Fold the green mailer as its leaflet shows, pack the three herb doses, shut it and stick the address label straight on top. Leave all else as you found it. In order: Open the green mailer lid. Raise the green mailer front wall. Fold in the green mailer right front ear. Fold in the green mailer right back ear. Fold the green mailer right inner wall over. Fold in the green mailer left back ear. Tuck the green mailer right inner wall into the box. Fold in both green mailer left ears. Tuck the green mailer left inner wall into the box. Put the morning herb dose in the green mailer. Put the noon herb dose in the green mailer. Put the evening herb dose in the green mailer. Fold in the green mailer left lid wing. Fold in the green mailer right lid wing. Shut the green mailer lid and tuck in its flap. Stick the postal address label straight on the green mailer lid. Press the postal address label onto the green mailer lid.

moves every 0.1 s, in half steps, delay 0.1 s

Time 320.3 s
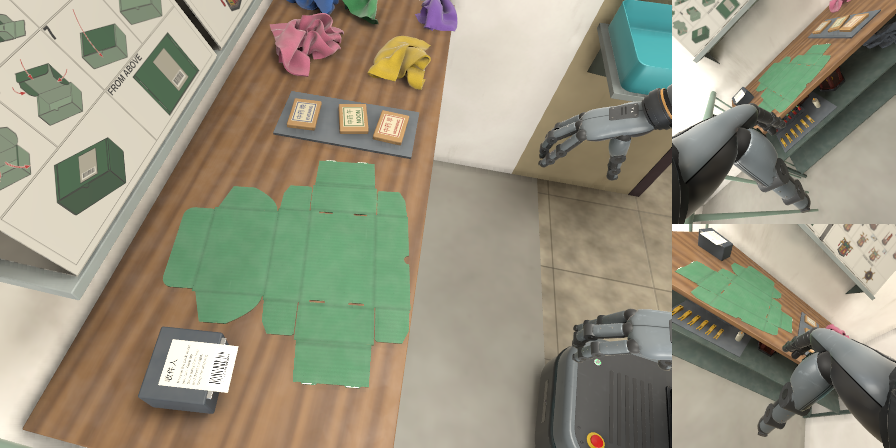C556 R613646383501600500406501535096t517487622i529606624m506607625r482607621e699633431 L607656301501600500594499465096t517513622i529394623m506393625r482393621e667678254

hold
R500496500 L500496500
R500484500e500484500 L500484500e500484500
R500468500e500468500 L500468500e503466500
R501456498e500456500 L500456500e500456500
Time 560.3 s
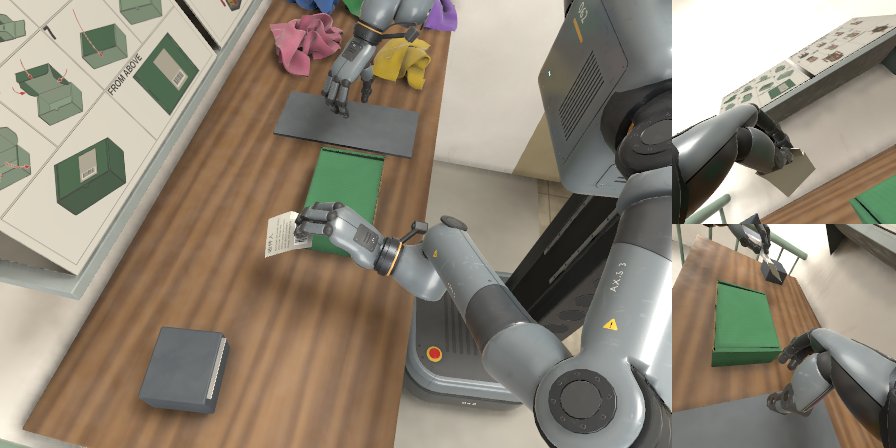C556 R512665445510599497424505435049t517514624i527579624m506580624r484580621e579554500 L491655362421549536548587488000t517457623i524445624m506445624r487448621e556603269

L546500590504502501500
L546500590504504498500
L546500590504504498500e476558554
L547500591e475560561
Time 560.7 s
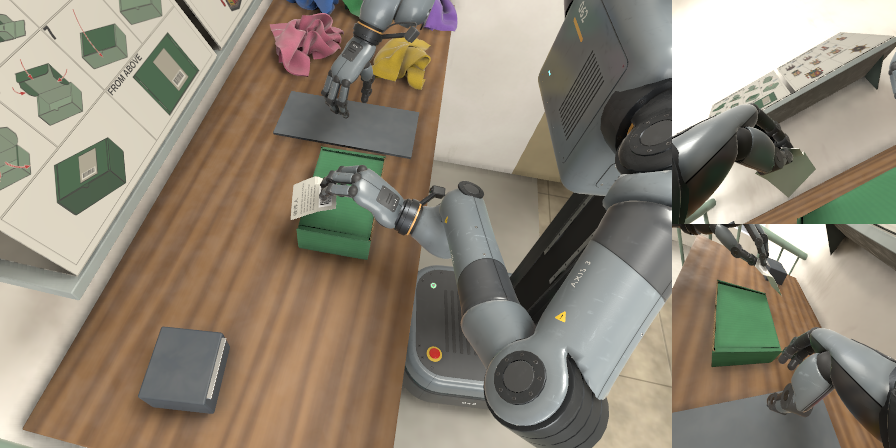C556 R512665445510599497424505435049t517514624i527579624m506580624r484580621e579554500 L502656382422549539549587489000t517457623i524445624m506445624r487448621e551617280

L545500585503502500500e484558560
L528502550t500497499m500503499
L509500514
R501500498502498501500
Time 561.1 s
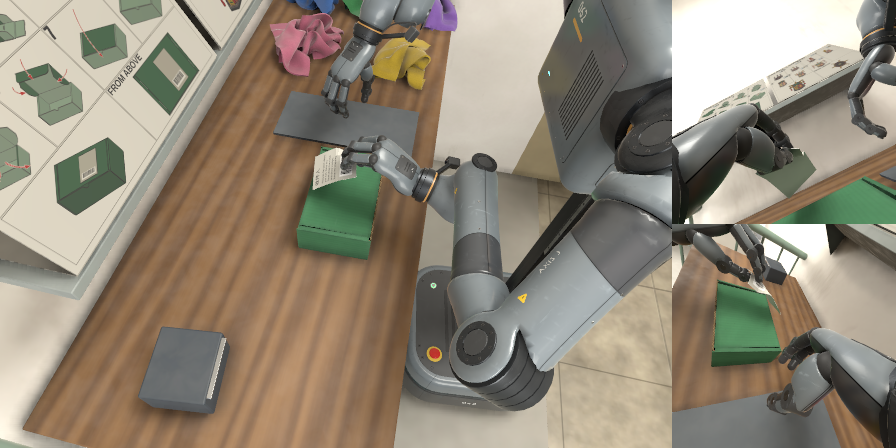C556 R512665446510599497424505435049t517514624i527579624m506580624r484580621e579554500 L509656396422549540549587490000t517457623i524445624m506446623r487448621e549625288

hold
R500500500500500500500
hold
hold
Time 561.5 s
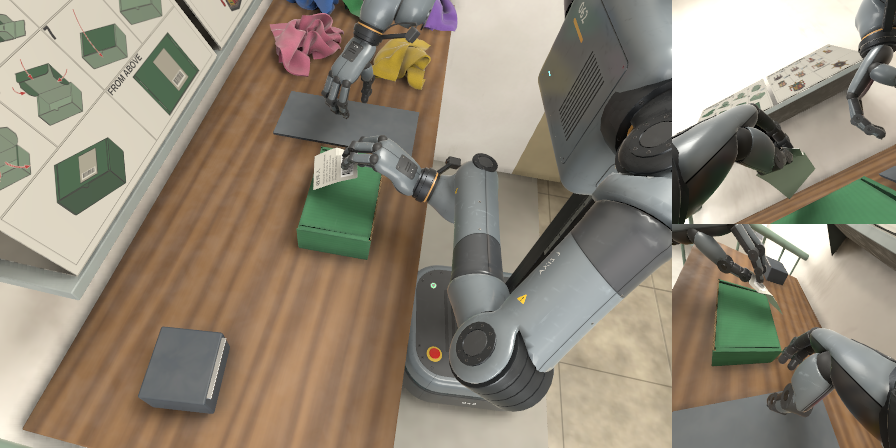C556 R513665445510600497424505435049t517514624i527579624m506580624r484580621e579554501 L509656396422549540549587490000t517457623i524445624m506446623r487448621e549625288

hold
L498500499
hold
hold
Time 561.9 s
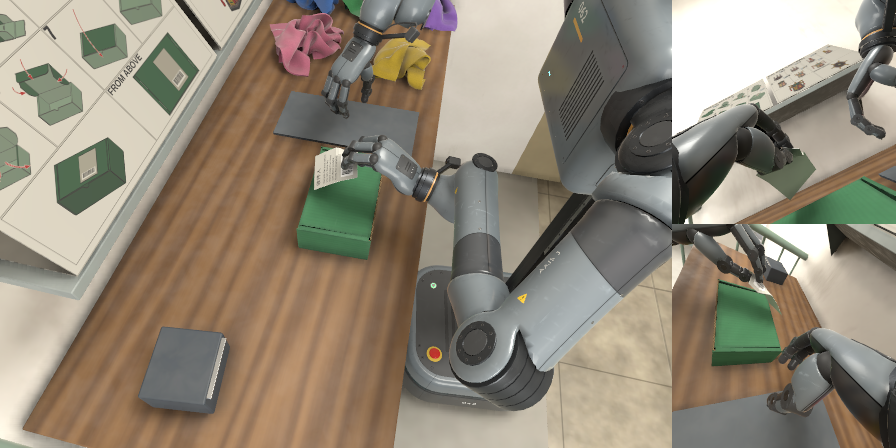C556 R512665445510600497424505435049t517514624i527579624m506580624r484580621e579554500 L509656396422549540549587490000t517457623i524445624m506446623r487448621e549625288

hold
L504508501488506503500
L509516501476512505500
L509518501474514506500
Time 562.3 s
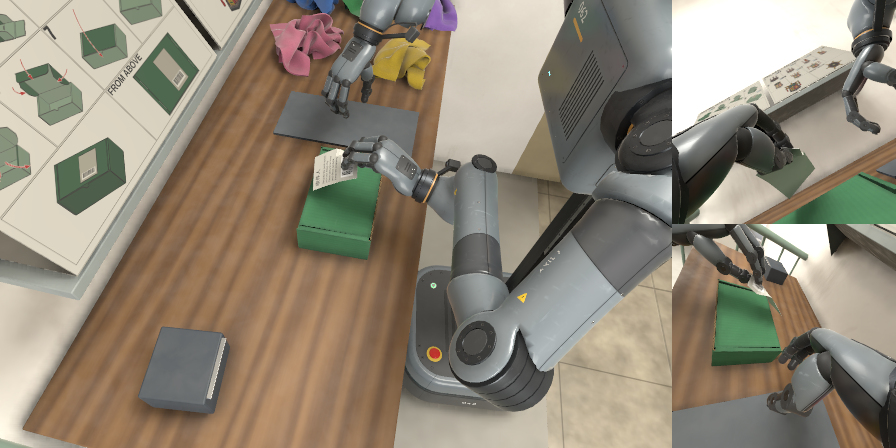C556 R512665445510600497424505435049t517514624i527579624m506580624r484580621e579554500 L510657396423550540547586483000t517457623i524445624m506446623r487448621e548624288

L508518503474514506500
L509518504472514504500
L508518503474514506500
L504510501485508504500
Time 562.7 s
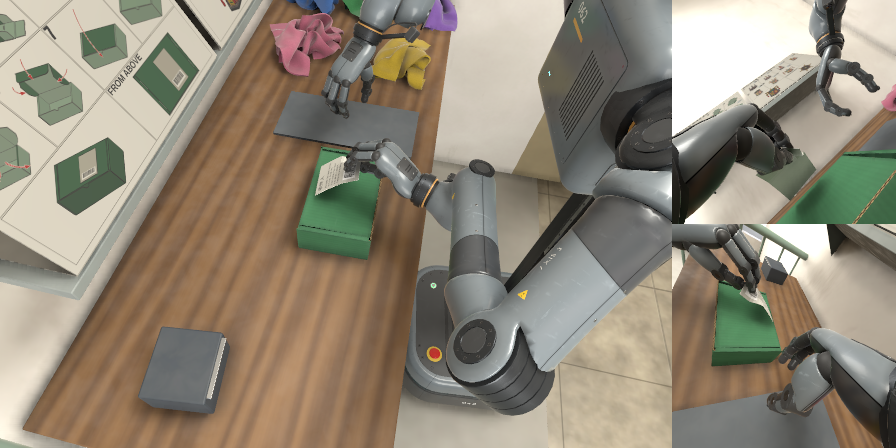C556 R512665445510600497424505435049t517514624i527579624m506580624r484580621e579554500 L512662397425555537540582458000t517457623i524445624m506446623r487448621e546618286

L503504500494502501500
L500500500
hold
hold
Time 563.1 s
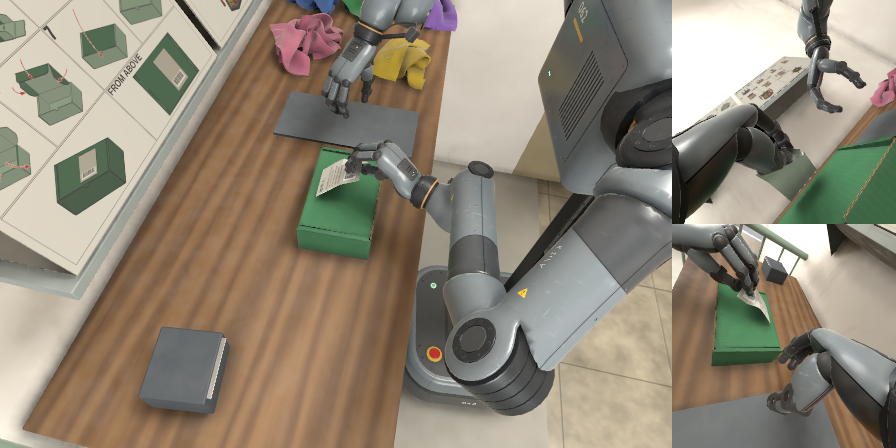C556 R513665445510600497424505435049t517514624i527579624m506580624r484580621e579554501 L512662397425556536539581456000t517457623i524445624m506446623r487448621e545618286

hold
L500510500
R499498492e504510505 L500522500e499506509
R490500456502494501500e485530504 L504526501
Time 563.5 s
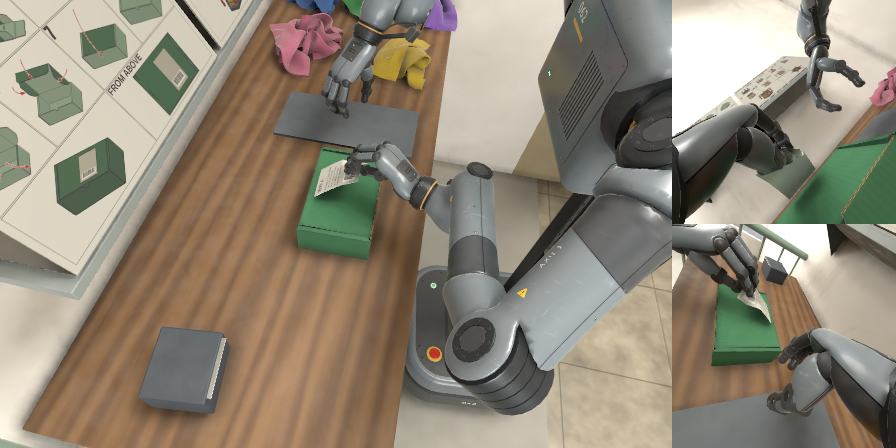C556 R512665445510600497424505435049t517514624i527579624m506580624r484580621e579554501 L512664397425556536539581456000t517457623i524445624m506446623r487448621e545618286

R479500420506486502500e460542498 L510526500
R475500402506484502500 L512528497
R474498397505484504500 L514528495
R474498397505484504500 L514528495
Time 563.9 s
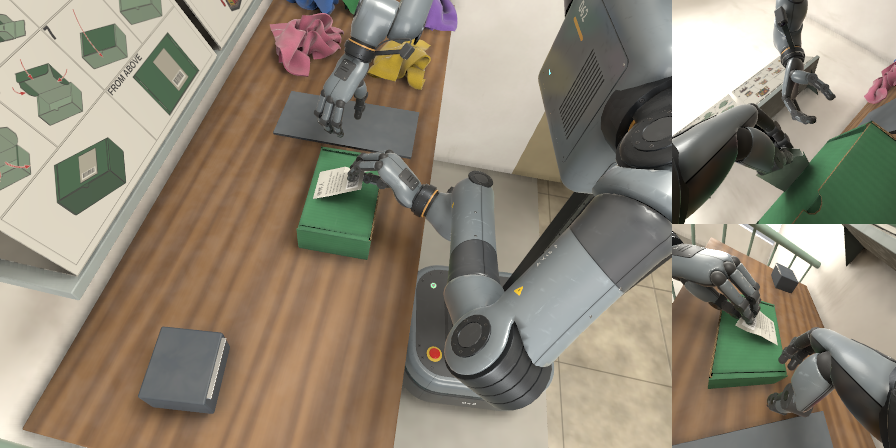C556 R507665425508600502432507427049t517514624i527579624m506580624r484580621e567562497 L514671397425556536539581456000t517457623i524445624m506446623r487448621e547622288

R476498401505484504500 L510526497
R484508407505486504500 L506518499
R492518420505488504500e445524453
R505530452e467534474
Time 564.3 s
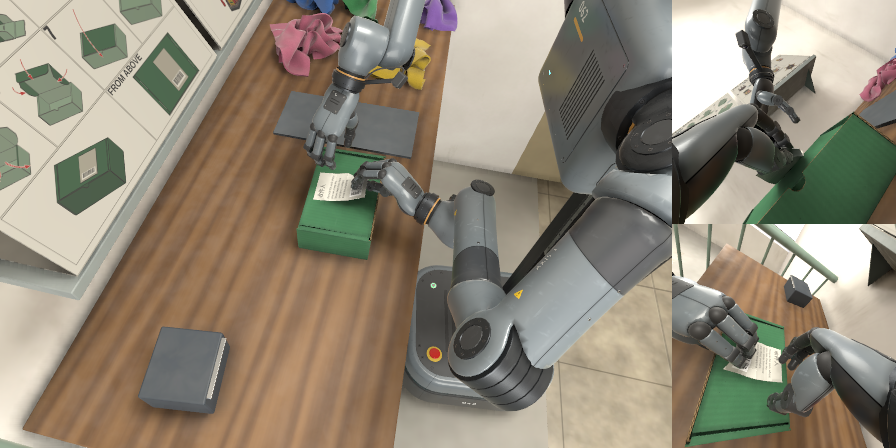C556 R503667405506600508440510420049t517514624i527579624m506580624r484580621e552566486 L516675396425556536539581456000t517457623i524445624m506446623r487448621e548624288

R519540481499498502500
R521540498
R514532501 L503500502
R507526500
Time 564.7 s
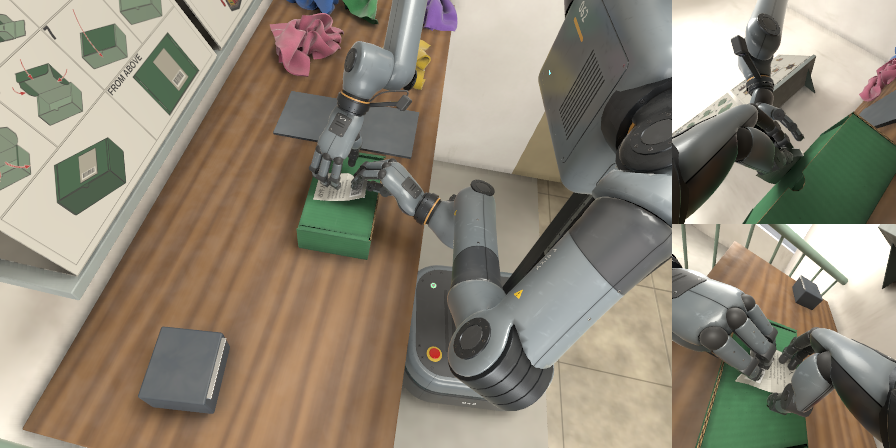C556 R506674402505600507441509420049t517514624i527579624m506580624r484580621e550574486 L516674396425556536539581456000t517457623i524445624m506446623r487448621e548624288

R504524498
R501522498 Lt500498500i500501500m500500499
R502522501 Lt500497499m500498501
Lt501495499m500499501
